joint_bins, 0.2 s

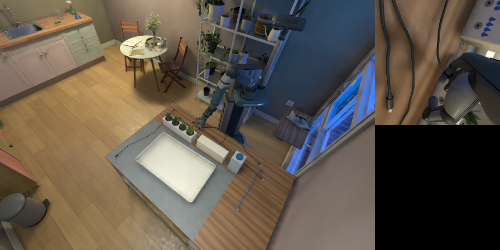R joints 68 44 121 -24 -90, 222 -502 886, -37 -69 -62, 88 -6 -47, 18, tips 17 24 106, 17 70 108, 6 44 74. Torso joints 708. Base. Camera 1271 -690 2159, -63 6 -77, 8 100 2

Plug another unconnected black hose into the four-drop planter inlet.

134 129 131 119 150 47 128 128 128 128 128 128 128 128 128 128 128 128 128
